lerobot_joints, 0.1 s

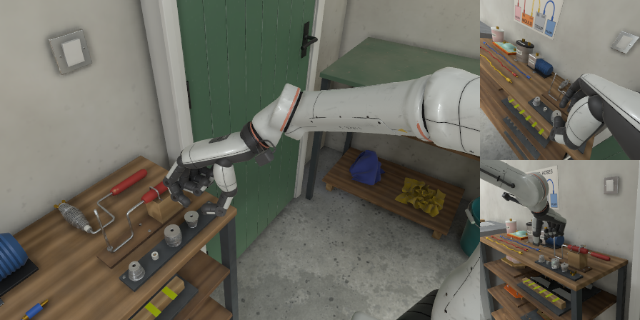R joints 29 -8 125 43 56 -85, 541 -60 151, 11 31 -95, 97 17 17, 11, tips 24 43 154, 25 89 156, 9 62 105, -14 57 93, -30 56 85. Torso joints 436. Camera 204 350 696, 38 -69 -62, -88 -47 -2
{"j1.pos": 29.0, "j2.pos": -7.9, "j3.pos": 124.9, "j4.pos": 43.4, "j5.pos": 55.8, "j6.pos": -84.9, "grip.pos": 8, "thumb_x.pos": 24.4, "thumb_y.pos": 43.0, "thumb_z.pos": 154.3, "index_x.pos": 24.7, "index_y.pos": 89.4, "index_z.pos": 156.2, "middle_x.pos": 8.8, "middle_y.pos": 61.8, "middle_z.pos": 105.3, "ring_x.pos": -13.6, "ring_y.pos": 56.7, "ring_z.pos": 93.2, "little_x.pos": -30.4, "little_y.pos": 55.7, "little_z.pos": 84.6, "t1.pos": 435.5}

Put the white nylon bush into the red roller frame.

{"j1.pos": 20.9, "j2.pos": -5.1, "j3.pos": 122.4, "j4.pos": 38.3, "j5.pos": 48.4, "j6.pos": -79.9, "grip.pos": 8, "thumb_x.pos": 24.4, "thumb_y.pos": 44.0, "thumb_z.pos": 155.0, "index_x.pos": 24.7, "index_y.pos": 89.1, "index_z.pos": 155.9, "middle_x.pos": 8.7, "middle_y.pos": 62.0, "middle_z.pos": 105.9, "ring_x.pos": -13.7, "ring_y.pos": 56.7, "ring_z.pos": 93.3, "little_x.pos": -30.3, "little_y.pos": 55.8, "little_z.pos": 85.0, "t1.pos": 435.5}
